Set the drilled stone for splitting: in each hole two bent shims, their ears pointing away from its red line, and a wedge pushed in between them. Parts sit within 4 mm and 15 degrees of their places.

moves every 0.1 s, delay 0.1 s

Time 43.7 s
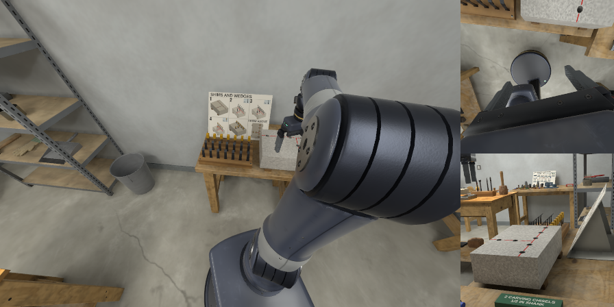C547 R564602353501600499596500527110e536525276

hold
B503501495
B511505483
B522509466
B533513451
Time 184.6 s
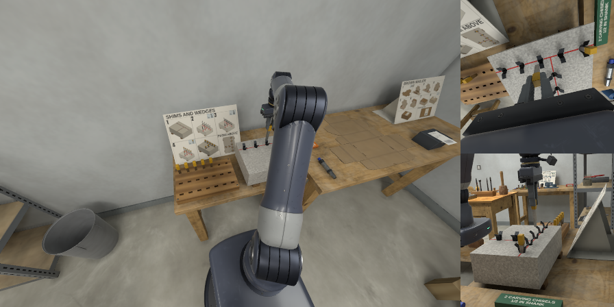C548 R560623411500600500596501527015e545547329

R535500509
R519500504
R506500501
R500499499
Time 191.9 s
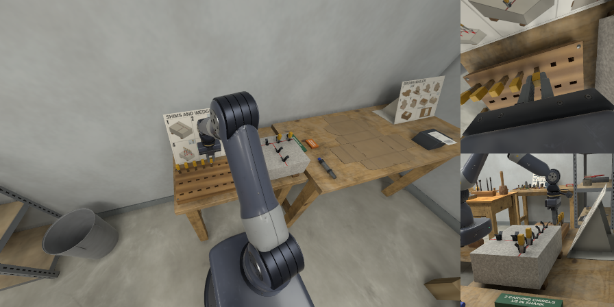C548 R481662388500600500596500527015e508550328

R501479500
R503459499500501500500
R515448498500507500500
R530449497500515500500
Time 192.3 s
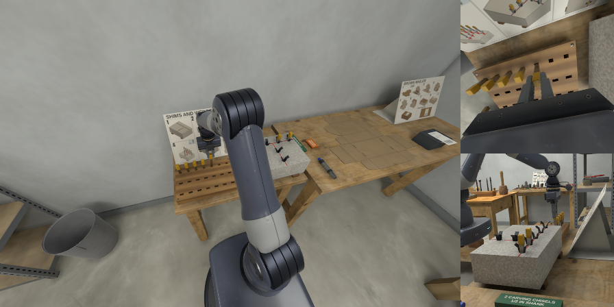C548 R482651388500600500597500525015e510546324

R544457496500522500500
R553466495500526500500
R559473495500528500500
R561478495500529500500
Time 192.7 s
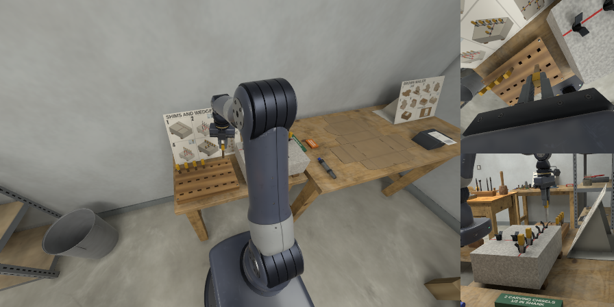C548 R501633386500600500600500491015e521537314

R562483495499529500500
R564486496499530500500
R563489496500529499500
R563490495500529499500
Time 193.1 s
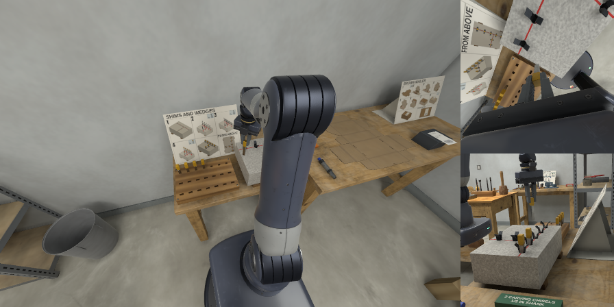C548 R528626385499600500586501449015e532533308

R564493495500529499500
R564495495500528499500
R565496495500528500500
R563498496500528500500
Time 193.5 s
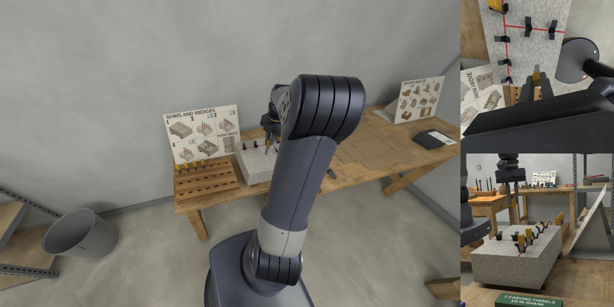C547 R556623382500600500557500418015e540532305

R551500497500523499500
R538502497500518499500
R521501498500510500500
R507501500
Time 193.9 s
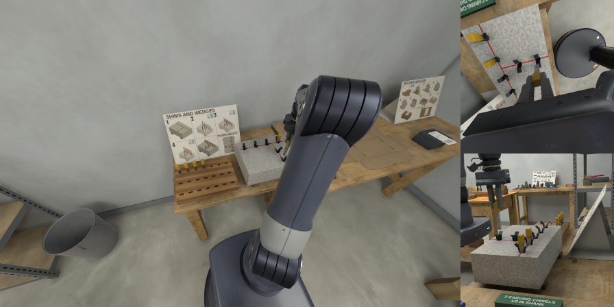C548 R576624381500600500528500404015e547533307

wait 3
R500499499
hold
R499499499
hold
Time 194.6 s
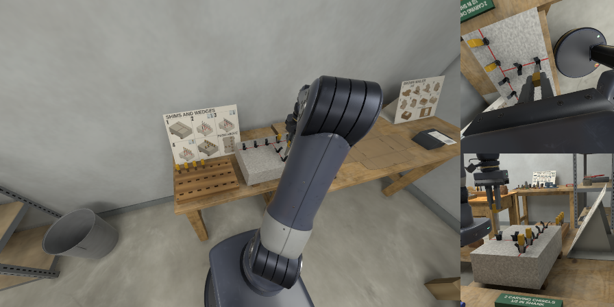C548 R576624381500600500527500404015e548534307

hold
hold
R500511499500500499500
R500524499499501499500
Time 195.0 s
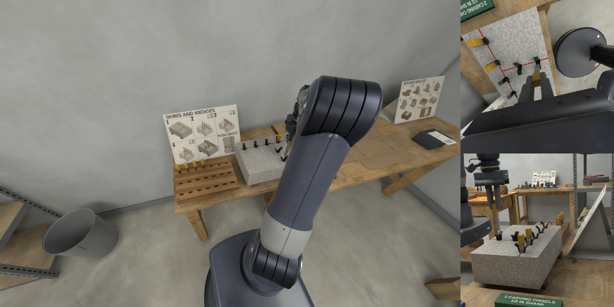C547 R576624381500600500527500404015e548534307

R500531499
R500530499
R500527499
R500523500
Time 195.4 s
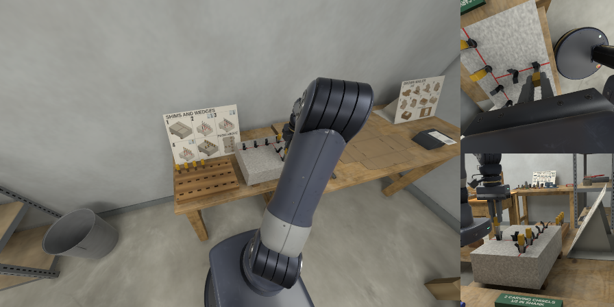C548 R576638381501600499526499404015e550536312

R500518499
R500512499
R499506499
hold
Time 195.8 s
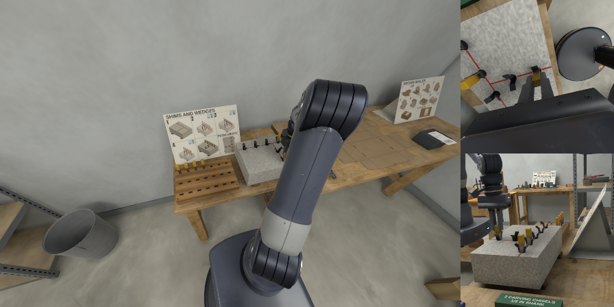C547 R576644381501600499526499404015e551538315

hold
R499501499
R499499499
R499498499
hold
hold
R499498499500500500513
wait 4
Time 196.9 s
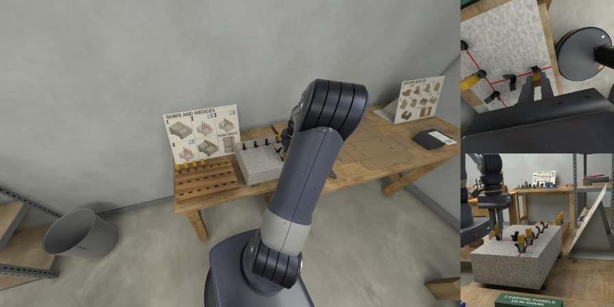C548 R576644381501600499526499404015e551538315

hold
hold
hold
R500491500
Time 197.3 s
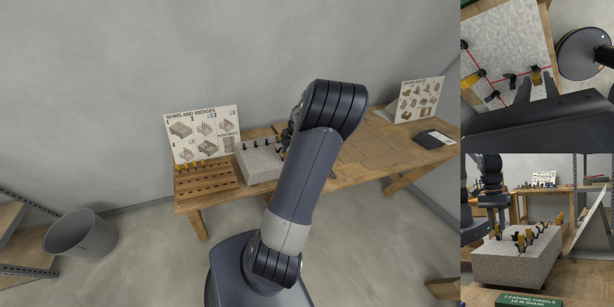C548 R576643381501600499526499404028e551538315

R500477500
R486474500501496501500
R463484500501490501500
R446495501500484500500
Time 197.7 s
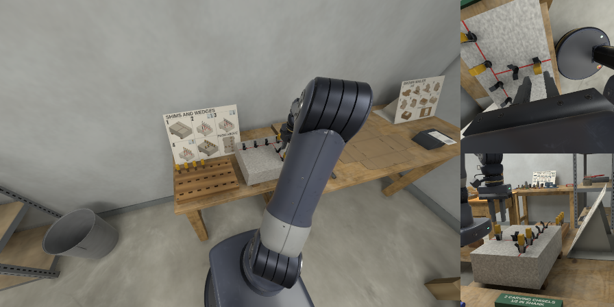C547 R571635381500600500531500405028e549536311

R441500502500479500500
R440501502500476500500
R441502501500475500500
R441503501500474501500
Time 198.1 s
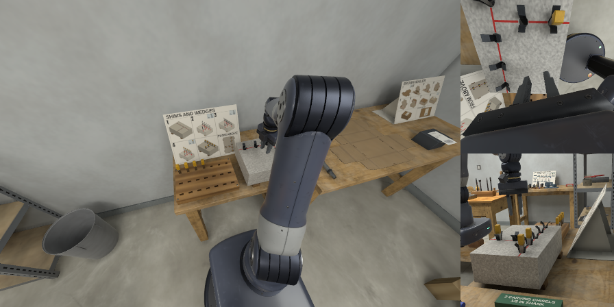C547 R546635382501600500559500420028e540533309

R441503501500474501500
R441504502500475501500
R441506502500475500500
R442507502500475500500
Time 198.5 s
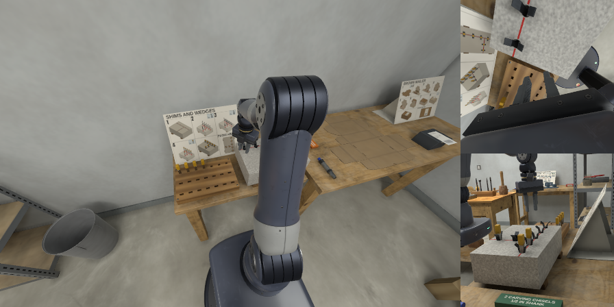C547 R520637383500600500585500448028e531534310

R442507501500475501500
R442509501500474501500
R443511502500475501500
R443515502500475501500
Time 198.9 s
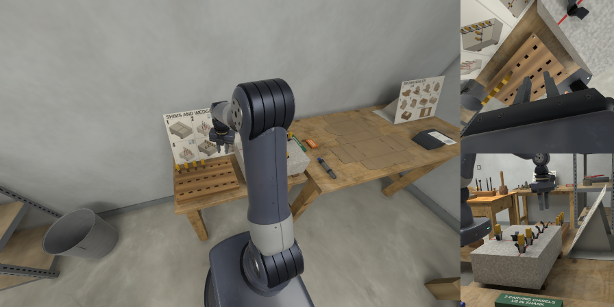C547 R495641384501600500599499484028e520537315

R444519501500475501500
R454521501500477501500
R469522501500482500500
R484518500501489500500
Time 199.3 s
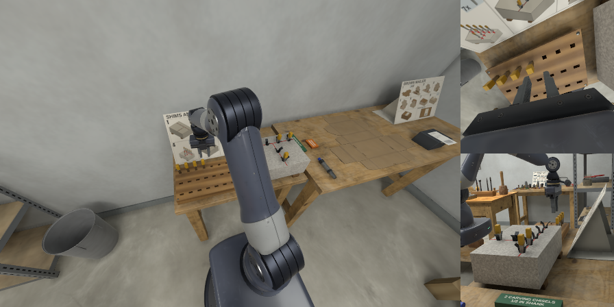C548 R473650385500600499598500520028e508545321

R495509500501495501500
R500502499
hold
hold
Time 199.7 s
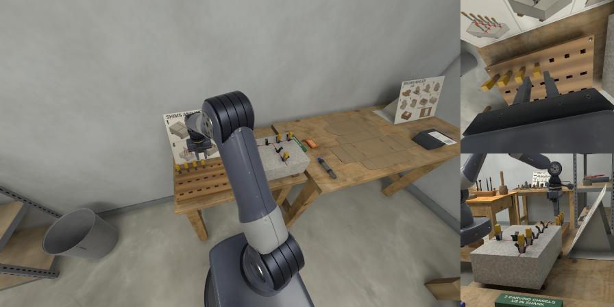C548 R470654385500600500596500527028e505548323

hold
hold
hold
R502499500
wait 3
R501510500
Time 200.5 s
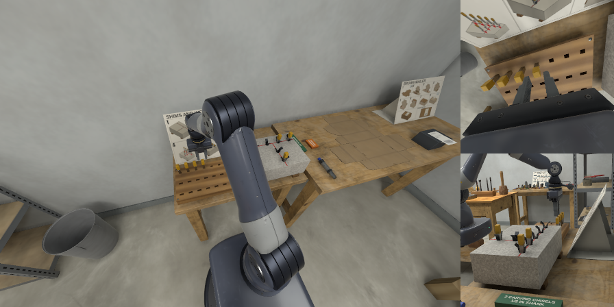C548 R470653385500600500596500527028e505548323

R501519500
R501520500
R501514500500499500472
R501508499
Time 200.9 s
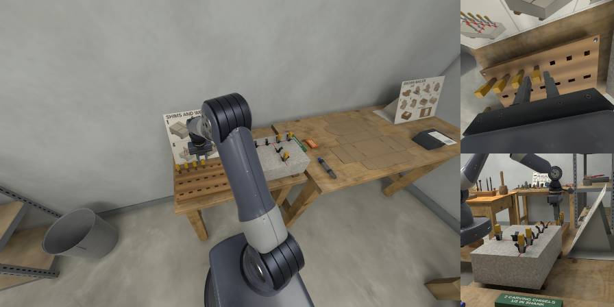C548 R470660385500600500596500527028e504550326

hold
hold
R501496499
R501479499
